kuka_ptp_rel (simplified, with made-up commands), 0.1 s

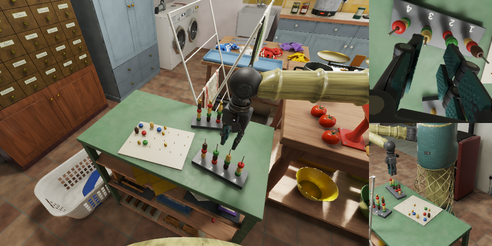R joints 110 53 74 128 100 83 -74, 569 -168 197, 0 0 -100, 54 84 0, 30. Torso joints 626. Base. Head 0 43. Camera 134 0 680, 74 0 -68, 0 -100 0

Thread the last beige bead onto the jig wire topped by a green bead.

PTP_REL {A1 -0.38, A2 -2.67, A3 0.12, A4 -2.29, A5 0.26, A6 -0.42, A7 0.28}
